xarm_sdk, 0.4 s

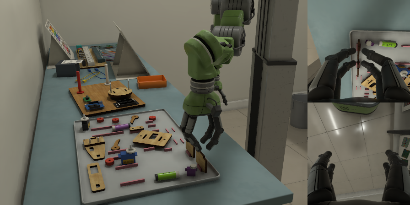R 70 -458 602, 0 0 -100, 99 13 0, 126, tips 18 -74 147, 18 74 147, -18 74 147, -18 -74 147. L 225 611 904, 0 0 -100, 94 34 0, 13, tips 19 14 147, 18 -14 147, -18 -14 147, -18 14 147. Base. Camera 284 1371 1314, 8 -93 -36, -100 -7 -3
right.set_servo_cartesian([70.1, -457.6, 601.5, 180.0, 0.0, 97.6])
right.set_gripper_position(850)
right.move_thumb(18.4, -73.9, 146.7)
right.move_index(18.4, 73.7, 146.7)
right.move_middle(-18.4, 73.7, 146.7)
right.move_ring(-18.4, -73.7, 146.7)
left.set_servo_cartesian([224.7, 611.3, 904.2, 180.0, 0.0, 109.7])
left.set_gripper_position(84)
left.move_thumb(18.5, 14.1, 146.7)
left.move_index(18.4, -14.4, 147.0)
left.move_middle(-18.4, -13.9, 146.5)
left.move_ring(-18.4, 14.2, 146.8)
base.move(0.0, 0.0, 0.0)

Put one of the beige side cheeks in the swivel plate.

right.move_thumb(18.4, -73.8, 146.7)
right.move_index(18.4, 73.6, 146.7)
right.move_middle(-18.4, 73.6, 146.7)
right.move_ring(-18.4, -73.6, 146.7)
left.set_servo_cartesian([222.8, 614.4, 882.7, 180.0, 0.0, 109.2])
left.set_gripper_position(85)
left.move_index(18.4, -13.9, 147.1)
left.move_middle(-18.4, -14.3, 147.0)
left.move_ring(-18.4, 13.7, 146.9)
base.move(0.0, 0.1, 0.0)
